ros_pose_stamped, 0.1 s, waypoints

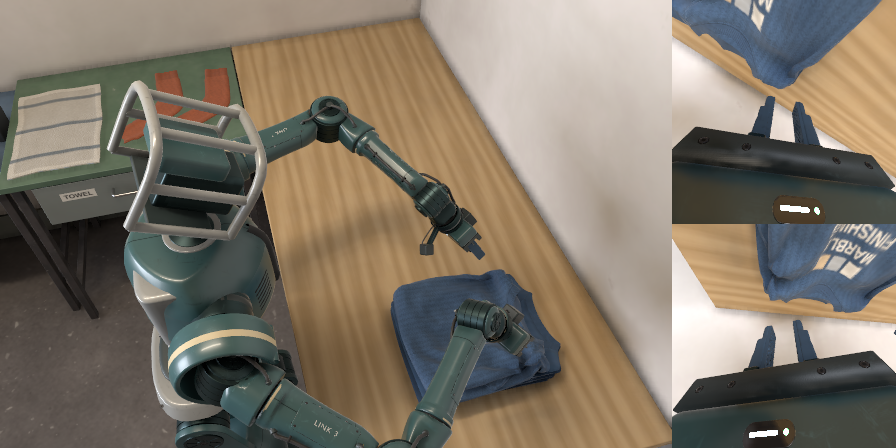R 621 -180 1019, 60 15 -78, -39 91 -12, 26. L 625 64 995, 54 -14 -83, -21 93 -29, 26. Base. Camera 148 -714 2114, 12 64 -76, 97 -22 -3
right_pose: {position: {x: 0.6210, y: -0.1805, z: 1.0190}, orientation: {x: -0.207, y: 0.921, z: 0.009, w: 0.329}}
right_gripper: {position: 0.0262}
left_pose: {position: {x: 0.6252, y: 0.0642, z: 0.9947}, orientation: {x: -0.145, y: 0.945, z: -0.113, w: 0.270}}
left_gripper: {position: 0.0262}
base: {forward: 0.0000, left: 0.0000, turn_left: 0.000}

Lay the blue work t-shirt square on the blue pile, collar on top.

right_pose: {position: {x: 0.6283, y: -0.1758, z: 1.0089}, orientation: {x: -0.153, y: 0.927, z: 0.010, w: 0.341}}
right_gripper: {position: 0.0269}
left_pose: {position: {x: 0.6321, y: 0.0490, z: 0.9966}, orientation: {x: -0.078, y: 0.944, z: -0.087, w: 0.309}}
base: {forward: 0.0000, left: -0.0002, turn_left: 0.000}
